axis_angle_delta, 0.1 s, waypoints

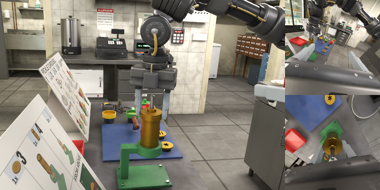R 612 -156 199, 0 0 -100, -84 54 0, 58. L 447 83 329, 7 -99 -15, -99 -8 8, 110. Camera 836 415 431, -31 -90 -29, -95 31 5

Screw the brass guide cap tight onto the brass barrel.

right position: 0.0 0.0 0.1; rotation: 0.00 0.00 -1.00 32.8; gripper: 4.8
left position: 0.0 0.0 0.0
